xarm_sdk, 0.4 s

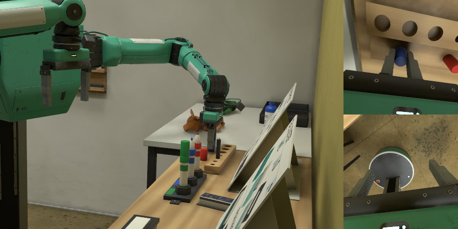R 458 -201 255, 0 0 -100, 0 -100 0, 110. L 507 421 34, -1 -1 -100, 32 -95 1, 23. Base. Camera 1360 -1026 453, -57 80 -19, 81 58 4
right.set_servo_cartesian([458.4, -200.8, 255.4, 180.0, 0.1, 0.0])
right.set_gripper_position(850)
left.set_servo_cartesian([507.3, 420.8, 34.3, 179.7, 0.5, 18.9])
left.set_gripper_position(176)
base.move(0.0, 0.0, 0.0)

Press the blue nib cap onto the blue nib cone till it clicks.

right.set_servo_cartesian([458.4, -200.9, 255.4, 180.0, 0.2, 0.0])
left.set_servo_cartesian([512.2, 407.5, 83.7, 179.7, 0.4, 18.9])
left.set_gripper_position(106)
